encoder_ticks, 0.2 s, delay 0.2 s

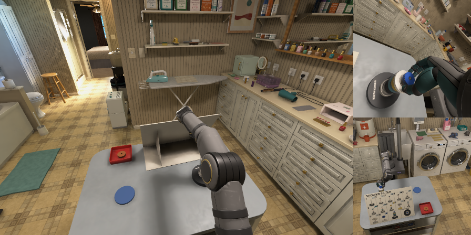R joints 11 45 16 56 -40 104 127, 525 -114 1020, 0 0 -100, -58 -81 0, 34, tips 12 16 104, 19 63 105, 3 62 105. Torso joints 541. Base. Camera 28 139 1537, 84 -19 -51, -22 -98 0
2168,2557,2227,2683,1588,3230,3492,34,12,16,104,19,63,105,3,62,105,541,0,0,2048

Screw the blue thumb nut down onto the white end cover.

2206,2435,2266,2885,1524,3050,3343,35,13,16,104,18,63,105,3,62,105,541,0,0,2048
